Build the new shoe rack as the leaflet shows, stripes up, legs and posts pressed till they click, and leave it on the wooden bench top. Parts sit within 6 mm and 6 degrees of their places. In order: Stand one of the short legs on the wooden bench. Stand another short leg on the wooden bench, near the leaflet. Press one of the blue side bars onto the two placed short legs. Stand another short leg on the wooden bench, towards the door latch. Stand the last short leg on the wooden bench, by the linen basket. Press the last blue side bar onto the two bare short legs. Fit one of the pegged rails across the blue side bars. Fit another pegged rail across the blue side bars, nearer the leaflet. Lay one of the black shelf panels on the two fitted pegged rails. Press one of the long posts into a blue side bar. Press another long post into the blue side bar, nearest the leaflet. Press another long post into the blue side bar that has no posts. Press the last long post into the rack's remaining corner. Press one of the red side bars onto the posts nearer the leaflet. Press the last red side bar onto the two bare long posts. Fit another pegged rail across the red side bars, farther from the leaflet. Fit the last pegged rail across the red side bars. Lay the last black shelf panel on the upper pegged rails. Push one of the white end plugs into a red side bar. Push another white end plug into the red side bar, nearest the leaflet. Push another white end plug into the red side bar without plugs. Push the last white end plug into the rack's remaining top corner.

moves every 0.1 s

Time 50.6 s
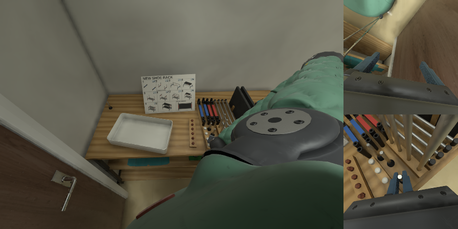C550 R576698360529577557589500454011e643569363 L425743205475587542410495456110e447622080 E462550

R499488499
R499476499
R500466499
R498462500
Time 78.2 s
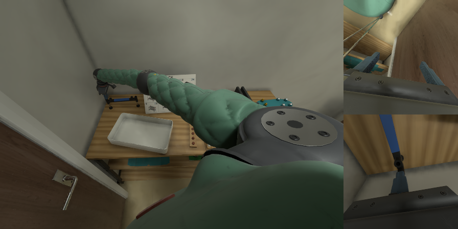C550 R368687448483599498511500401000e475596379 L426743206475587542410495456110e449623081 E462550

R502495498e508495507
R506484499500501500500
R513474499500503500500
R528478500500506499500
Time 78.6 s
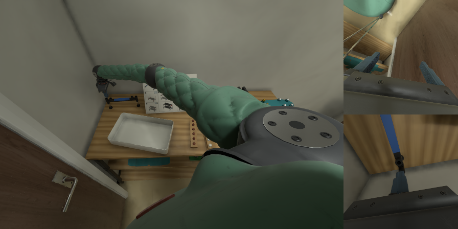C550 R373681446484599499507500400000e486592384 L427743204475587542410495456110e452622079 E462550

R541489502499509497500
R549496504499512497500e538496519
R553499506499513496500
R557501507499514495500
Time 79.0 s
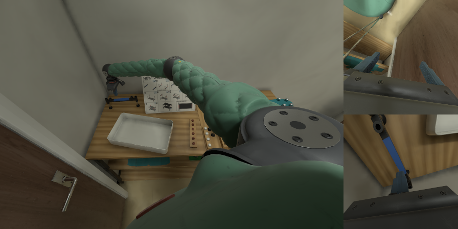C550 R394679449490599501489499401000e506589395 L426742205475587542410495456110e450622079 E462550

R555501506498514495500
R557500506499514495500e541496511
R556499506499514495500e539494509
R550500505499513496500e533496506
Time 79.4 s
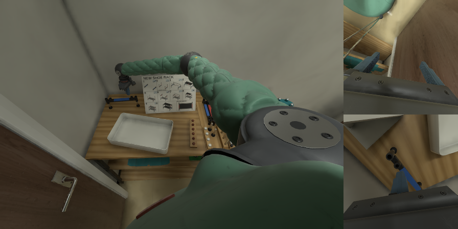C550 R418680452497600501468500405000e527586400 L426742204475587542410495456110e450622079 E462550

R542502503499511497500
R526509501499506498500
R513515501499503498500
R504516500
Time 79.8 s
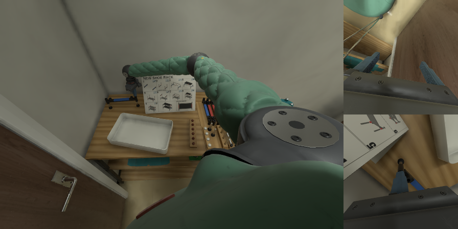C550 R427685453500600500460500409000e534587401 L426742204475587542410495456110e449622079 E462550

R501513499
R500511498
R501513498
R501514499
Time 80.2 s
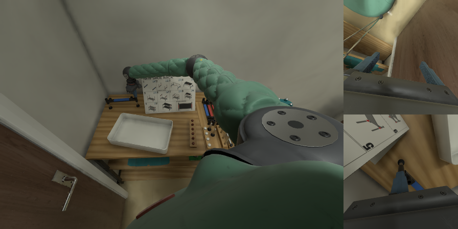C550 R427687454500600500460500409000e533589401 L426743205475587542410495456110e449622080 E462550

hold
hold
R501505499
R500493499e500493502
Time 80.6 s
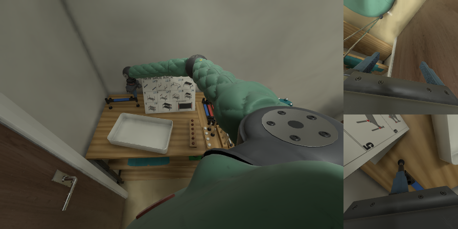C550 R427686454500600500460500409000e533589401 L426743206475587542410495456110e449622080 E462550

R497474499
R495454499500500501528
R495445499
R494444498e497477505
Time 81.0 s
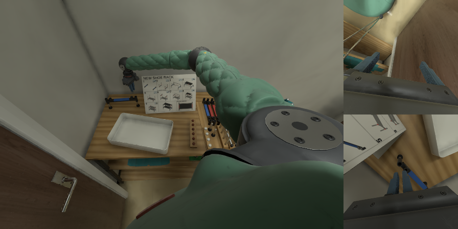C550 R425668453499600500460499409021e537581402 L426742204475587542410495456110e450622078 E462550

R496445499e497476505
R499447499e501477504
R504450497e505480504
R511454495500499500500e512481504
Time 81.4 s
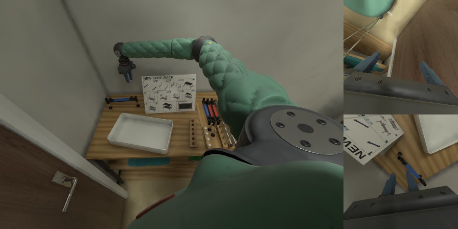C550 R425646452500600500460500408028e540570404 L426743205475587542410495456110e450622079 E462550

R523467489500498500500e524486503
R533478483500497500500
R543491479500496500500
R547503477500496500500
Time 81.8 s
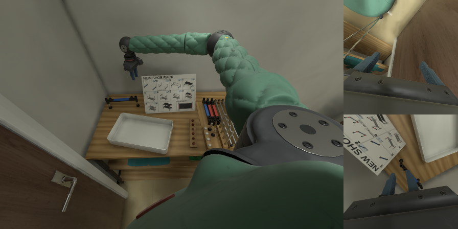C550 R440638445500600501464500407028e556565405 L426742204475587542410495456110e450622079 E462550

R548511476499496500500e544502495
R546514476499496500500e543501493
R545516476500496499500e543502491
R546517476500496499500
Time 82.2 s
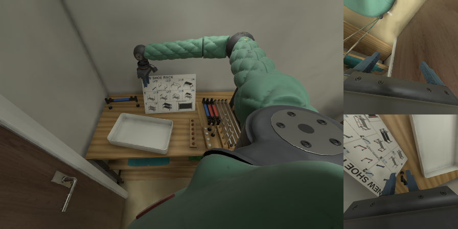C550 R460645435500600501470501405028e577566401 L426742205475587542410495456110e449622079 E462550

R544516477499496500500
R546516476499496500500
R545515476500496500500
R545515476500496500500e537498485
